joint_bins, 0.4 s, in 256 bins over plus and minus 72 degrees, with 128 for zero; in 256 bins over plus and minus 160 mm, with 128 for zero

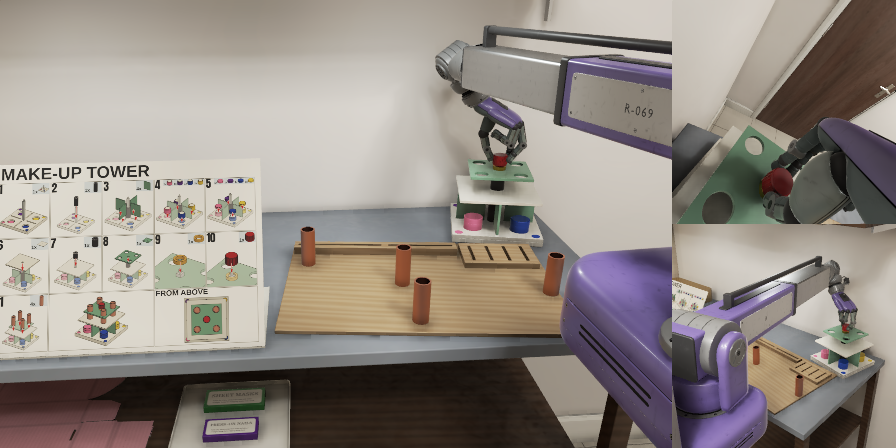R joints -8 88 286 -33 -105 115, 787 -7 172, 1 -1 -100, -36 -93 0, 23, tips 16 27 122, 25 63 123, 6 66 122, -8 29 64, -17 31 56. Torso joints 695. Base. Camera -376 524 538, 91 -13 -39, -14 -99 -1

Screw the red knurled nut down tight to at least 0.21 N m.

127 128 85 121 157 88 72 128 123 129 129 132 129 128 130 129 128 128 129 128 128 128 128 128 128 128
